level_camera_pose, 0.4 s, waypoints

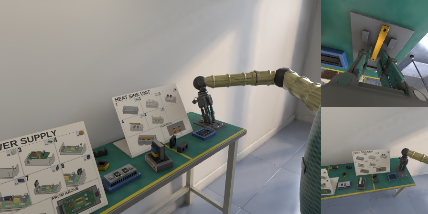R 293 531 1263, 24 93 -29, 78 0 62, 26. Base. Camera 566, -1 33 94, 100 2 0
R573633566524593471578500562026 B500500500

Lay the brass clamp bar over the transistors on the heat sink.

R573633566523593471578500562026
